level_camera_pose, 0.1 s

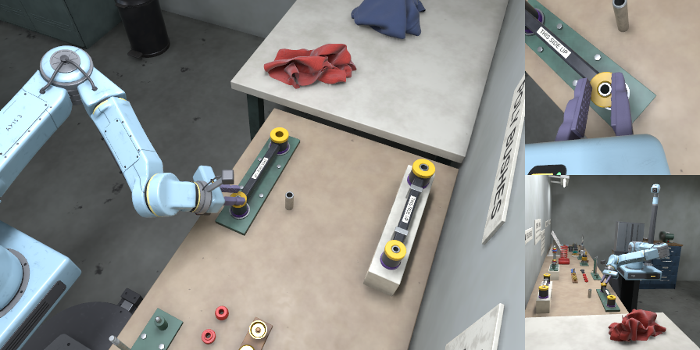R -83 763 496, 76 57 31, 37 1 -93, 24. Camera 843, -3 80 59, 100 4 0
R479691374576557531537501407024

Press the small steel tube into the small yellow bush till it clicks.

R478690375576557531537501407009
